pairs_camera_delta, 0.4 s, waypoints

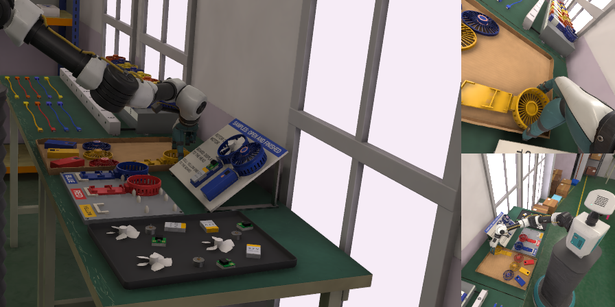R -163 5 2114, -9 96 28, -19 -29 94, 91, tips 14 -10 124, 23 99 126, 6 93 125, -10 41 62, -21 39 56. Base. Camera 645, 9 -96 -28

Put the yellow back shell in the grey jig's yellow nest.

position x=-29 y=-63 z=-4 rotation rx=+1.0 ry=-5.5 rz=-1.2 grip=-18 thumb thumb_x=+0 thumb_y=+10 thumb_z=+2 index index_x=+0 index_y=-3 index_z=+0 middle middle_x=+0 middle_y=-8 middle_z=+0 ring ring_x=+0 ring_y=+0 ring_z=-1 little little_x=+0 little_y=+0 little_z=-1 | base forward=+0 left=+0 turn_left=+0.0
